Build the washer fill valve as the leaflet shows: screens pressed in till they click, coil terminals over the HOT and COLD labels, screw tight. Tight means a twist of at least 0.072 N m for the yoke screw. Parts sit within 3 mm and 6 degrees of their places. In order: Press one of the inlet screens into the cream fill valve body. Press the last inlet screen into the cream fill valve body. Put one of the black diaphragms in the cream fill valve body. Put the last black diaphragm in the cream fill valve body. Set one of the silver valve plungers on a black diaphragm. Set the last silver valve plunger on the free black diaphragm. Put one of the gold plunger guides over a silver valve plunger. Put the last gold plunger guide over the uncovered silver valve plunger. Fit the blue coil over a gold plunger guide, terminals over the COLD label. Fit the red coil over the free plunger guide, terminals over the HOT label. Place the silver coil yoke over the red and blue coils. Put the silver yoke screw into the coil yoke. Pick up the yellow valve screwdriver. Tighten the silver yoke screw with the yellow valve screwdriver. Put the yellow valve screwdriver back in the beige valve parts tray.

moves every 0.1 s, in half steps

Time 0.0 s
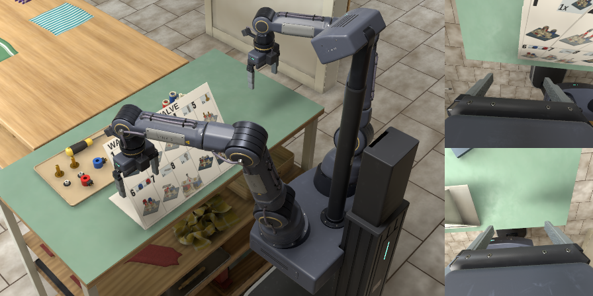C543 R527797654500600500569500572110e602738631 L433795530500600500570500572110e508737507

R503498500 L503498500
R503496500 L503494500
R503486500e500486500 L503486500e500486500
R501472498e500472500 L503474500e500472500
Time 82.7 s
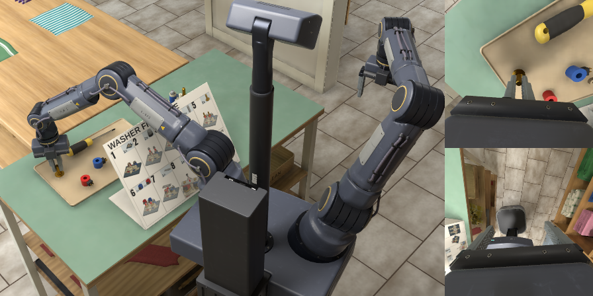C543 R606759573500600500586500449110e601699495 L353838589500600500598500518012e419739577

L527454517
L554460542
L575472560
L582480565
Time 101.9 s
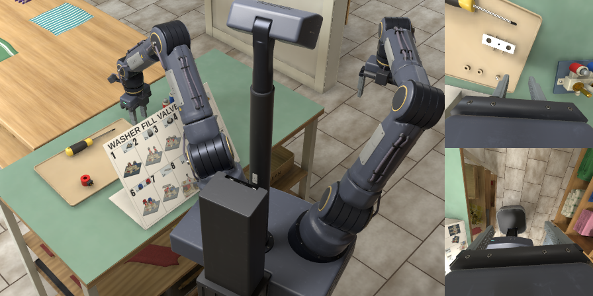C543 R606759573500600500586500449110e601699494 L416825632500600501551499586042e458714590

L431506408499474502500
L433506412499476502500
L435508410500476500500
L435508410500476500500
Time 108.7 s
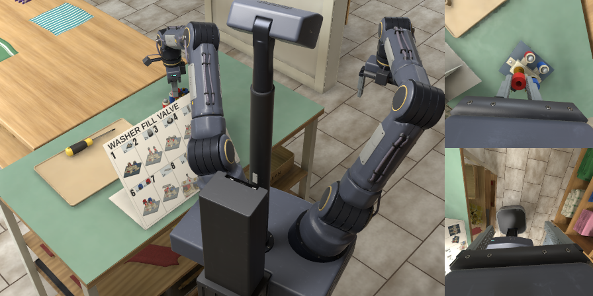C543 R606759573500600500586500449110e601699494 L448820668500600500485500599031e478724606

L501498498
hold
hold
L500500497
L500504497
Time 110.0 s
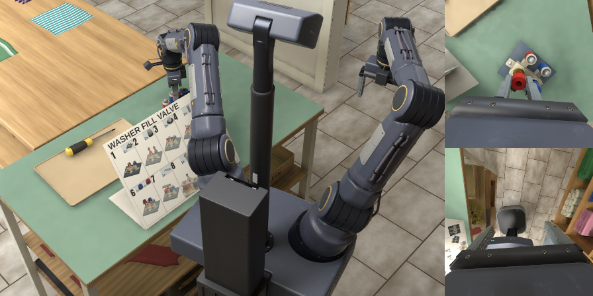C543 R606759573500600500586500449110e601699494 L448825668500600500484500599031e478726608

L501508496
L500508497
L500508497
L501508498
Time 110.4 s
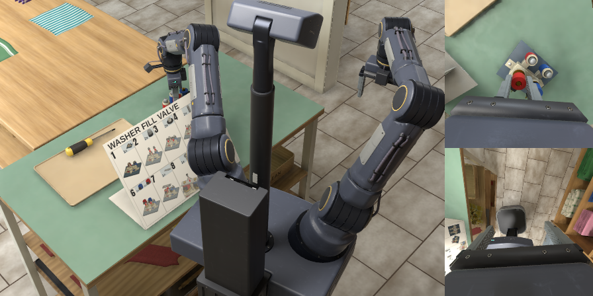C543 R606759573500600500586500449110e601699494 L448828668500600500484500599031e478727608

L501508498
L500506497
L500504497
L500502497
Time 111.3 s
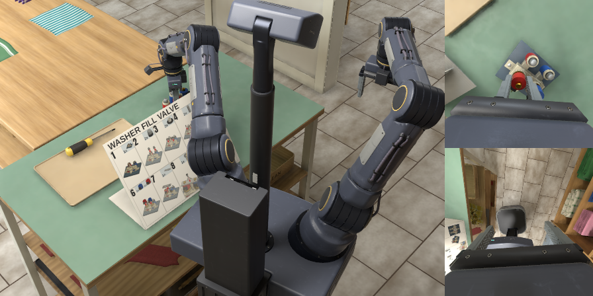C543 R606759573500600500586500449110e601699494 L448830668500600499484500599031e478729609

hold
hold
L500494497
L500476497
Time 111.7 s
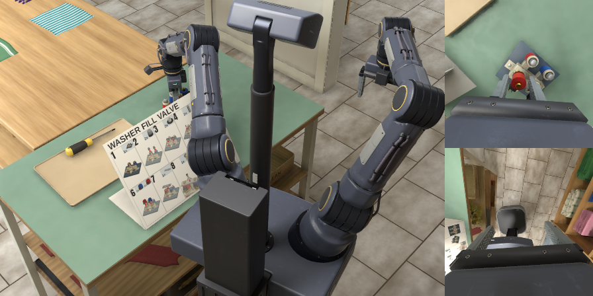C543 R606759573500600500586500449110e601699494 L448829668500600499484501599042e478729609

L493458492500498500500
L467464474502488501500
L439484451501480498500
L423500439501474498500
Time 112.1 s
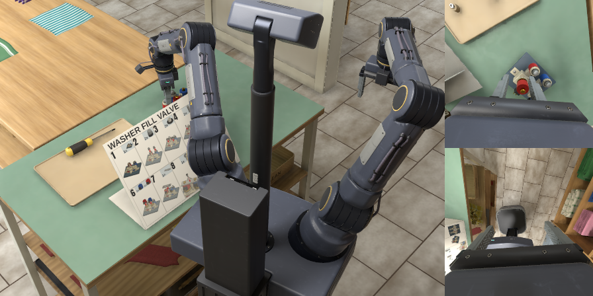C543 R606759573500600500586500449110e601699494 L439824661500600500474500597042e475724605

L417508437500472500500
L419510438500472500500
L419512438500472500500
L422512438500472500500
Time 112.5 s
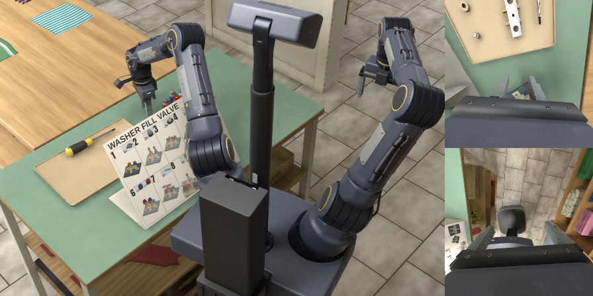C543 R606759573500600500586500449110e601699494 L421827648500600500454500589042e467723603

L420512437499472502500
L419512438499474502500
L420512439500474500500
L431518445500476500500
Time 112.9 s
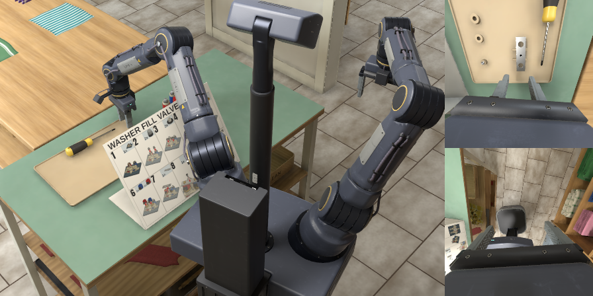C543 R606759573500600500586500449110e601699494 L404830635500600500437500578042e459725601

L443524453502480501500
L464526471502488501500
L485524487500494500500
L498512496
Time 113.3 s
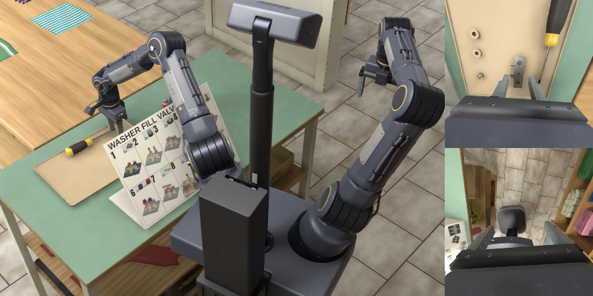C543 R606759573500600500586500449110e601699494 L397835630500600500431500572042e453729602

hold
L502498497
hold
L501500498500500500494
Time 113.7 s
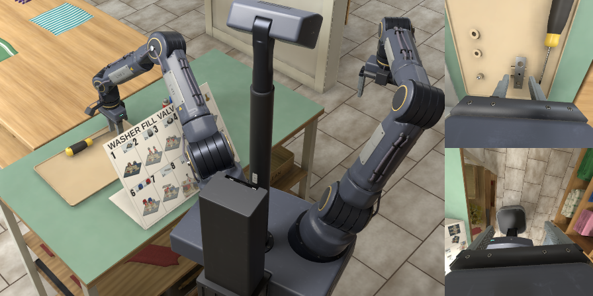C543 R606759573500600500586500449110e601699494 L397836630500600500431500572042e453729602

L501508498
L501518498
L500526497
L500528497
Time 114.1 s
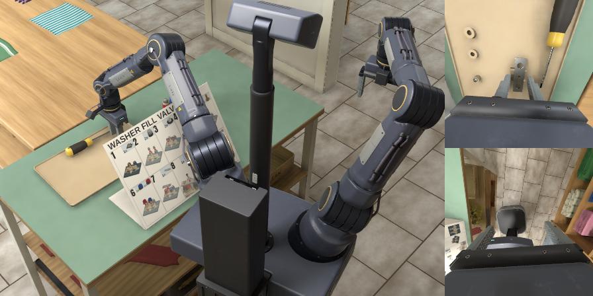C543 R606759573500600500586500449110e601699494 L397840630500600500431501572036e452732604

L500522497
L501512498
L501504498
hold
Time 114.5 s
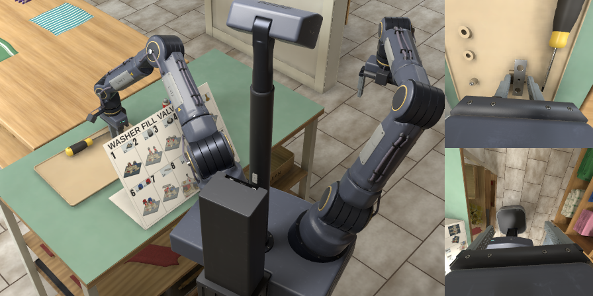C543 R606759573500600500586500449110e601699494 L397843630500600500431500572036e451734605

hold
hold
hold
hold
hold
L500498497500500500464
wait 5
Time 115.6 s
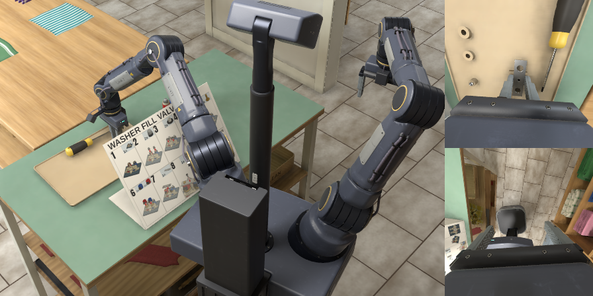C543 R606759573500600500586500449110e601699494 L397843630500600500431500572024e451734605

hold
hold
L503486500
L506466502e516482495
L522452514502496501500e531474495
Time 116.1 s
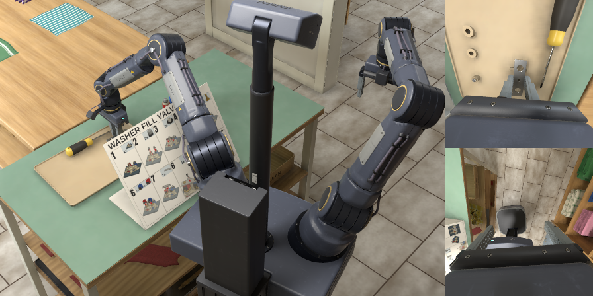C543 R606759573500600500586500449110e601699494 L398839631500600500431500572024e452732604

L547452534500490500500
L567458551500488500500
L575466557500486500500
L576470558500484500500
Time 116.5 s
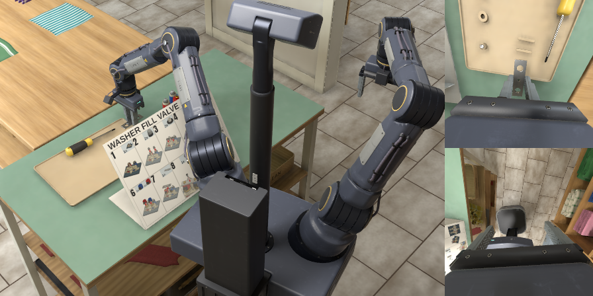C543 R606759573500600500586500449110e601699495 L412831642500600500424500565024e463727605

L578472560500484500500
L580472561500484500500
L580470561500486500500
L576470558500486500500
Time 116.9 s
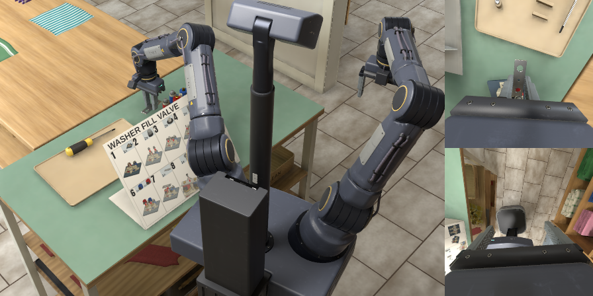C543 R606759573500600500586500449110e601699494 L429825656500600500417500556024e474726607

L576472558500484500500
L576472558500484500500
L576472558501486498500
L570482554501486498500
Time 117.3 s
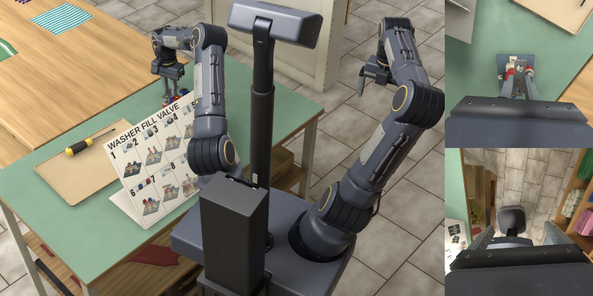C543 R606759573500600500586500449110e601699494 L445819669500600500411500546024e483728609

L555500543500488500500
L537514527
L516520509
L503516500503498500500
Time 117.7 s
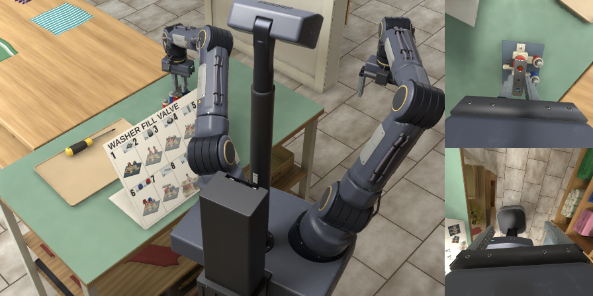C543 R606759573500600500586500449110e601699494 L452823674500600499409500542024e487732612

hold
hold
hold
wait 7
L500500497
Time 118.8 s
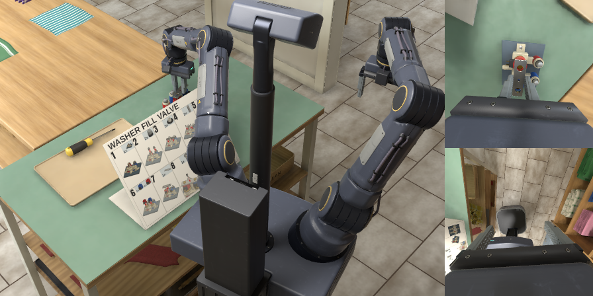C543 R606759573500600500586500449110e601699494 L452823674500600500409500541024e487732612

L500502500
L500504500
L501504498
L500504497
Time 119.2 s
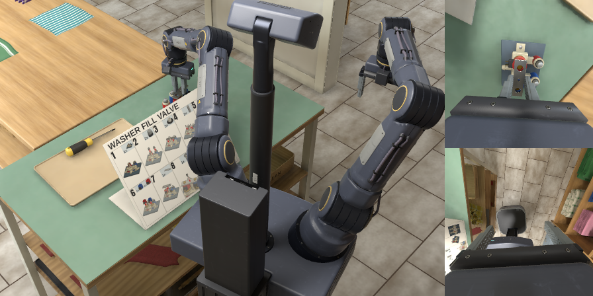C543 R606759573500600500586500449110e601699494 L452824674500600500409500541024e487733612

L500506497
L500510497
L500498497
hold
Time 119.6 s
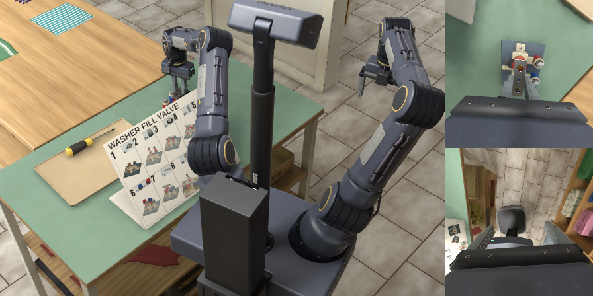C543 R606759573500600500586500449110e601699494 L452824674500600500409500541024e487733612

hold
hold
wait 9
L502494497
hold
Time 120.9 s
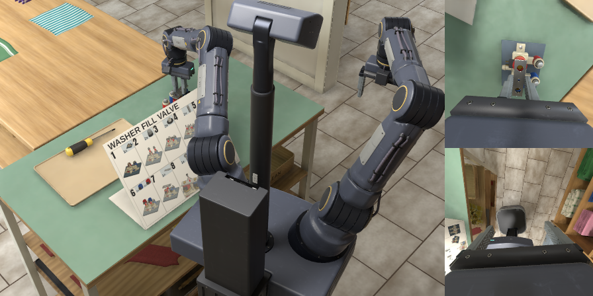C543 R606759573500600500586500449110e601699494 L452824674500600500409500541024e487733612

hold
L500498497
L500502497
L500506497
L500506497
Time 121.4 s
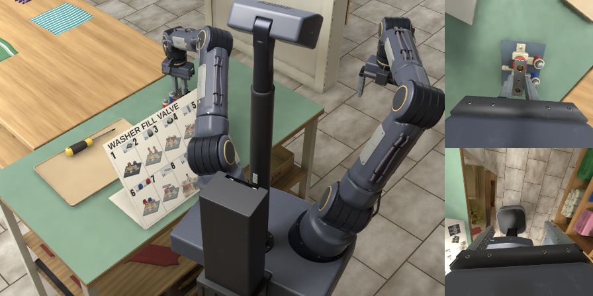C543 R606759573500600500586500449110e601699494 L452825674500600500409500541024e487733612

L501506498
L501508498
L501506498
hold
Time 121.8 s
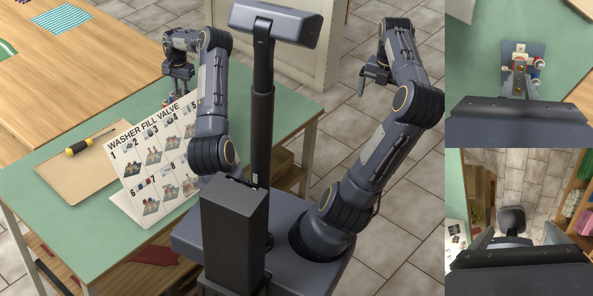C543 R606759573500600500586500449110e601699494 L452826674500600500409500541024e487734613

hold
L501504498
L501500498
L501494498
hold
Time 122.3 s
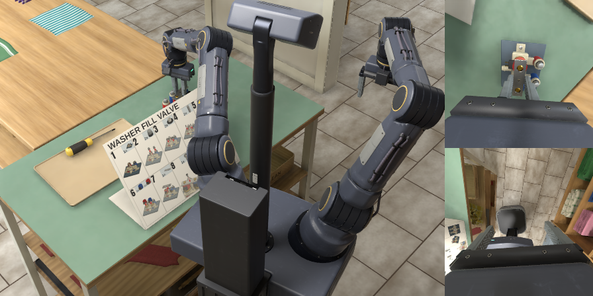C543 R606759573500600500586500449110e601699494 L452825674500600500409500541024e487734612

hold
L501498498
L501500498
L501504498
L501506498
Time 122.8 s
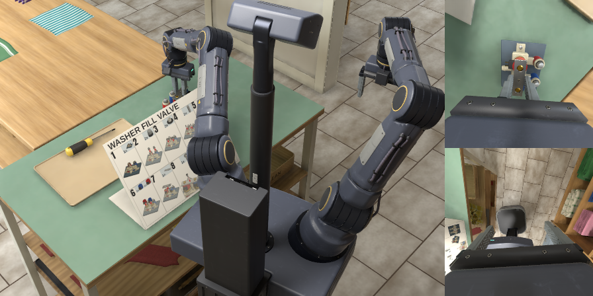C543 R606759573500600500586500449110e601699494 L452826674500600500409500541024e487734613

L501506498
hold
hold
hold
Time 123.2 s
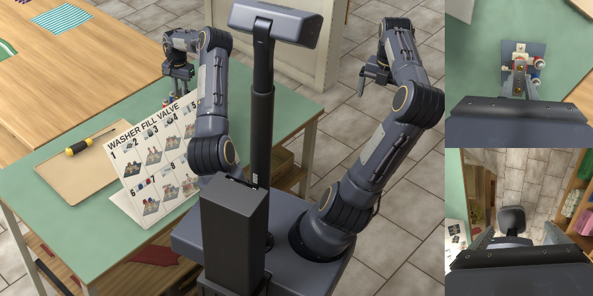C543 R606759573500600500586500449110e601699494 L452826674500600500409500541024e487734613

L500500497
L501496496
L501494496
hold
hold
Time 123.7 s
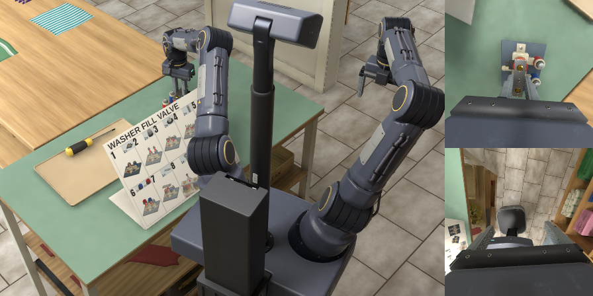C543 R606759573500600500586500449110e601699494 L452826674500600500409500541024e487733612

hold
L500500497
L500504497
L500506497
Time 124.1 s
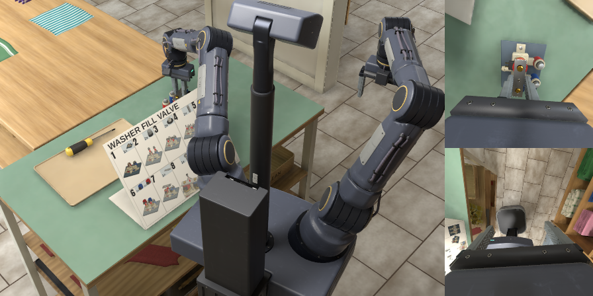C543 R606759573500600500586500449110e601699494 L452826674500600500409500541024e487734612

hold
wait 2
L500500497500500500515
L500500497500500500513
hold
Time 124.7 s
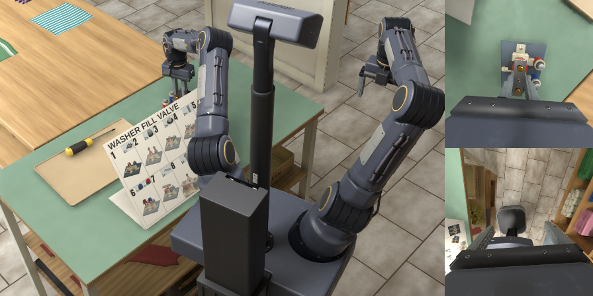C543 R606759573500600500586500449110e601699494 L452826674500600500409500541024e487734613

hold
hold
L501498498
L501484496
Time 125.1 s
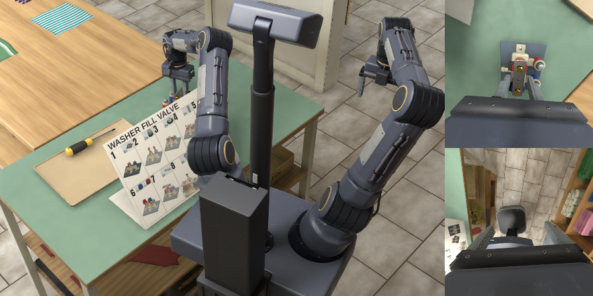C543 R606759573500600500586500449110e601699494 L452827674500600500409500541037e487734613

L500462493
L487458473
L465478440500498500500
L451498415500496500500
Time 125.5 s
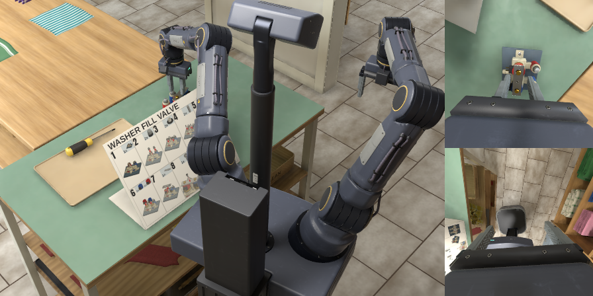C543 R606759573500600500586500449110e601699494 L448821668500600500409500541037e486727608

L450510406500496500500
L446516404500496500500
L448516405
L446516404500496500500
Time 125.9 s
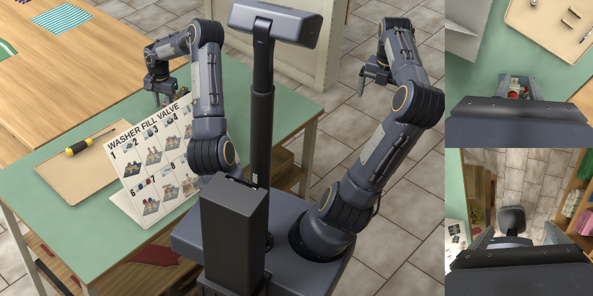C543 R606759573500600500586500449110e601699494 L437824648500600500408500538037e480719601

L446516404
L446518404500496500500
L446518404
L452520410499496502500
